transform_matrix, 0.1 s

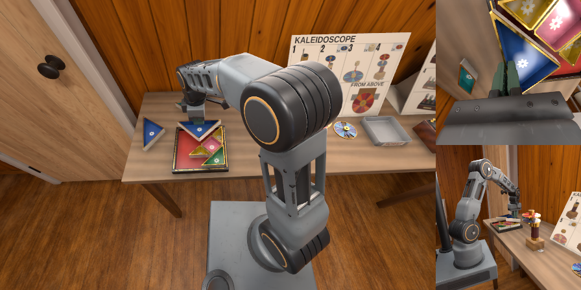R 439 247 69, 0 -1 -100, -100 -6 0, 4. Base. Head 1 57. Camera 10 168 568, 54 1 -84, 2 -100 0
matrix: 0.059 -0.998 -0.002 0.439 -0.998 -0.059 -0.009 0.247 0.009 0.002 -1.000 0.069; gripper: 0.004
base: 0.000 0.000 0.000
head: 0.020 0.997

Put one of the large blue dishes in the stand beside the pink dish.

matrix: 0.059 -0.998 -0.002 0.439 -0.998 -0.059 -0.009 0.247 0.009 0.003 -1.000 0.064; gripper: 0.000
